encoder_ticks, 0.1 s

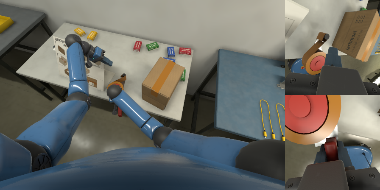R joints -46 22 76 -8 -87 41, 468 146 876, 22 4 -97, 9 -100 -2, 26. L joints 13 39 69 41 -106 -10, 655 200 1038, 9 -63 -77, -19 -77 61, 0. Torso joints 747. Base. Head 0 61. Camera 96 0 1654, 48 0 -88, 0 -100 0
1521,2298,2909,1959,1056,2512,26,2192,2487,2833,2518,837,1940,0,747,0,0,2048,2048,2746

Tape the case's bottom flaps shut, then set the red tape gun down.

1520,2291,2914,1945,1058,2501,0,2192,2486,2835,2518,837,1940,0,747,0,0,2048,2050,2746
